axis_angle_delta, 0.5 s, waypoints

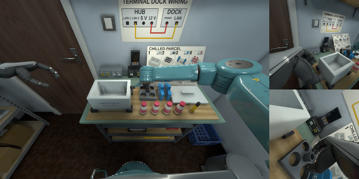R 567 -115 83, 0 -29 -96, 100 2 0, 46, tips 15 16 124, 21 77 125, 4 77 126. L 472 358 256, -13 -69 -71, -98 19 0, 46, tips 15 -16 124, 21 -77 125, 4 -77 125. Base. Head -3 47. Camera 144 -4 524, 68 -4 -73, -5 -100 0

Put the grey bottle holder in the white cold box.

right position: 0.0 0.0 -1.1; rotation: -0.22 -0.86 0.47 0.1; gripper: 4.5; thumb: 0.0 0.1 0.0; index: 0.0 -0.1 0.0; middle: 0.0 -0.2 0.0
left position: 0.0 0.0 0.0; gripper: 4.6; thumb: 0.0 0.0 0.0; index: 0.0 0.0 0.0; middle: 0.0 0.0 0.0
base: 0.0 0.0 0.0
head: -0.1 0.0
